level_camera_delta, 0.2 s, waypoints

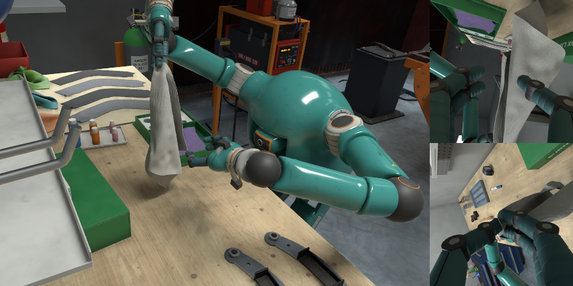R -112 278 822, 8 64 -76, -7 77 64, 0, tips 0 -4 144, 12 4 146, -12 6 146. L -2 476 772, -55 32 77, -76 19 -62, 41, tips 0 29 146, 12 -29 147, -12 -29 147. Base. Camera 654, 4 51 86, 100 -7 0

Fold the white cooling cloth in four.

R500500500t500508496i500493497m500492496 L500500500500500500499t500501500i500500500m500500500
